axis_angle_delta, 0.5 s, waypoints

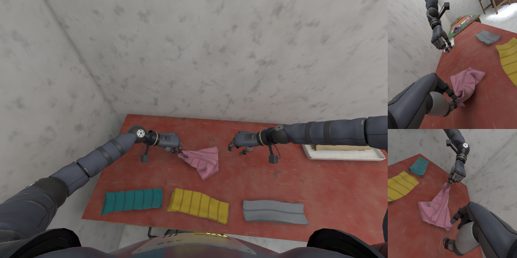R 462 -196 946, 3 12 -99, 30 94 13, 22, tips 15 21 124, 16 72 125, 6 44 74, -10 40 66, -22 39 59. L 477 81 911, 4 -21 -98, -16 96 -21, 0, tips 15 -41 125, 17 -56 126, 7 -45 63, -10 -43 56, -22 -42 50. Base. Head 0 54. Camera 123 0 1596, 58 0 -81, 0 -100 0

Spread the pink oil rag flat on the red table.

right position: 0.4 4.1 -1.2; rotation: -0.43 -0.01 0.90 2.7; gripper: 2.1; thumb: 0.0 0.0 0.0; index: 0.0 0.0 0.0; middle: 0.0 0.0 0.0; ring: 0.0 0.0 0.0; little: 0.1 0.0 0.0
left position: 0.5 5.3 -3.2; rotation: -0.45 -0.51 0.73 0.2; thumb: 0.3 -2.4 -1.1; index: 0.3 2.4 -1.1; middle: 0.0 0.1 0.0; ring: 0.0 0.0 0.0; little: 0.0 0.0 0.0
base: 0.0 0.0 0.0
head: -0.1 0.0
